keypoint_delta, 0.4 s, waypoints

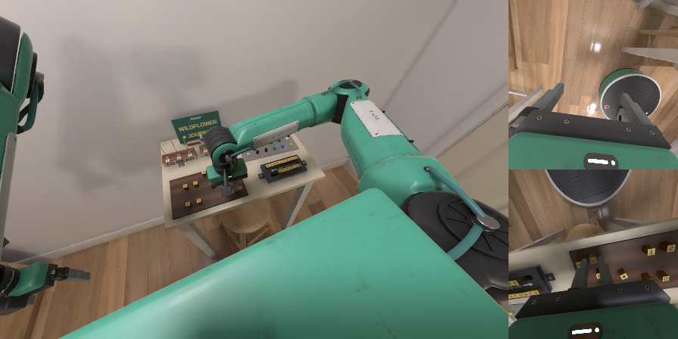R -78 503 294, 1 100 1, -95 1 -32, 20. L -502 529 15, 0 100 0, 91 0 41, 110. Base. Head -24 53. Camera 562, 0 80 60, 100 0 0

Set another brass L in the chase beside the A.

R500514499501501500501501500 L500500500 B500500500
